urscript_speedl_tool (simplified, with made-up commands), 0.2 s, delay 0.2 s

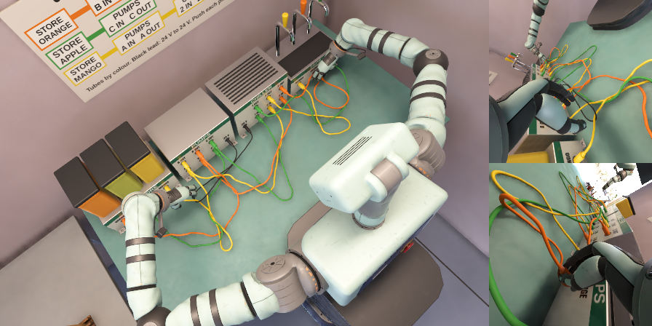R 187 1054 796, -12 98 14, -78 -1 -62, 8, tips 14 30 104, 19 50 105, 4 51 105. L -285 957 285, -7 99 10, -77 1 -63, 39, tips 12 -13 104, 18 -65 105, 4 -65 105. Base. Camera 1104, -10 92 39, 99 10 0

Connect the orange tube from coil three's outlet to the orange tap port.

right: speedl(in_tool([-0.035, 0.003, 0.007, 0.00, 0.00, 0.00]), a=5)
right: rq_move(255)
right: set_thumb([0.000, 0.005, -0.004])
right: set_index([-0.001, -0.005, -0.004])
right: set_middle([0.000, 0.000, 0.000])
left: speedl(in_tool([0.002, 0.000, -0.001, 0.00, 0.00, 0.00]), a=5)
left: rq_move(131)
left: set_thumb([0.000, 0.000, 0.000])
left: set_index([0.000, 0.000, 0.000])
left: set_middle([0.000, 0.000, 0.000])
set_base([0.000, 0.000, 0.00])
